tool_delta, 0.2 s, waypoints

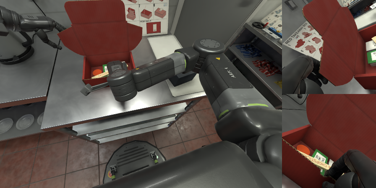R -104 396 319, -10 95 30, -29 -32 90, 0, tips 15 40 122, 20 52 125, 3 51 125, -13 50 122, -27 54 108. L -338 312 439, 19 96 18, -69 26 -68, 32, tips 15 -23 124, 21 -70 125, 4 -71 125, -13 -71 121, -27 -73 109. Base. Head -17 52. Camera 1261, 4 86 51, 100 -4 0

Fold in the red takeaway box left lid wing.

R498495515501499500500t505531484i499481491m501490495r501495498l500501500 L517512498502500501501t500500500i500500500m500501500l500500500 B500500500
